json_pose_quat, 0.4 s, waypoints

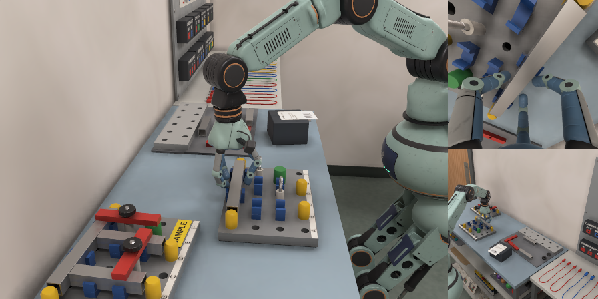R 506 372 910, -7 -1 -100, 100 7 -7, 43, tips 0 -33 147, 18 15 142, -27 16 146. Base. Camera 424 1221 1370, 11 -91 -41, -99 -12 0
{"arm": {"position": [0.506, 0.372, 0.910], "rotation": [0.022, -0.682, -0.731, 0.024], "gripper": 0.043, "thumb": [0.000, -0.033, 0.147], "index": [0.018, 0.015, 0.142], "middle": [-0.027, 0.016, 0.146]}, "base": [0.000, 0.000, 0.000]}

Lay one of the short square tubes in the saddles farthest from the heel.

{"arm": {"position": [0.507, 0.357, 0.944], "rotation": [0.021, -0.681, -0.732, 0.020], "gripper": 0.052, "index": [0.031, 0.017, 0.147], "middle": [-0.028, 0.016, 0.146]}, "base": [0.000, 0.000, 0.001]}
